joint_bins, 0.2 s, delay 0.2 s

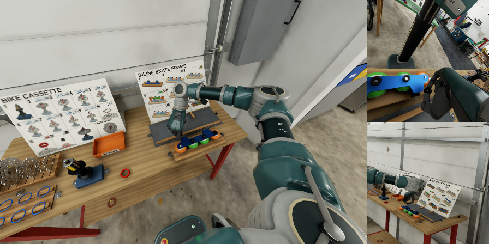R joints 83 47 -94 87 121 -88 -104, 470 -159 70, 1 0 -100, -78 63 -1, 7, tips 18 31 106, 18 61 108, 7 45 62, -10 43 56, -22 42 51. Torso joints 705. Base. Head -23 48. Camera 127 -34 574, 62 -26 -74, -39 -92 0

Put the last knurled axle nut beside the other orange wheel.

132 119 122 136 120 113 100 0 128 128 128 128 128 128 128 128 128 128 128 128 128 128 128 129 128 128 128 128 128
